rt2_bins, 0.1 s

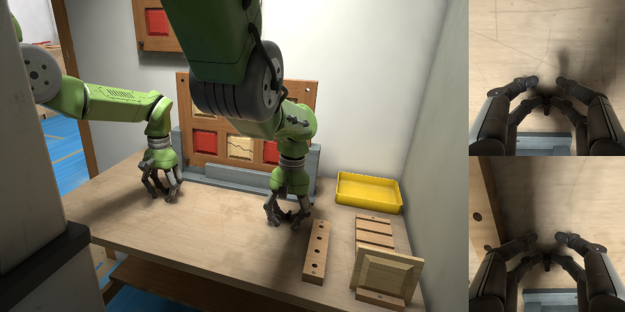R 410 -244 16, 0 0 -100, 0 100 0, 25, tips 18 -21 147, 18 20 146, -18 13 144, -18 -14 145. L 412 114 16, 0 0 -100, 1 100 0, 25, tips 18 20 147, 18 -20 147, -18 -13 145, -18 13 145. Base. Camera -221 -331 470, 86 31 -41, 34 -94 1

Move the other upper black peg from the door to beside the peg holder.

0 129 128 127 128 128 128 204 128 128 128 128 128 128 128 134 130 128 122 130 128 128 128 128 128 128 204 128 128 128 128 128 128 128 122 130 128 134 130 128 128 128
